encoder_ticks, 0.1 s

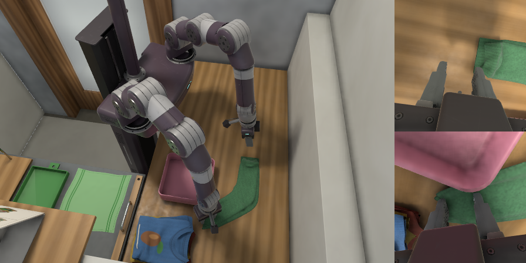R joints 23 48 42 77 1 13 -163, 409 -333 816, 1 0 -100, 66 76 1, 40. L joints -25 56 1 109 119 -8 -81, 456 34 895, 21 4 -98, 24 -97 1, 40. Torso joints 799. Base. Camera 525 -672 1957, -23 51 -83, 91 40 -1
2305,2589,2527,2923,2061,2191,196,40,1764,2685,2060,3286,3405,1957,1121,40,799,0,0,2048

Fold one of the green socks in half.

2299,2596,2523,2917,2044,2199,218,35,1764,2686,2059,3286,3407,1957,1119,40,798,0,0,2048
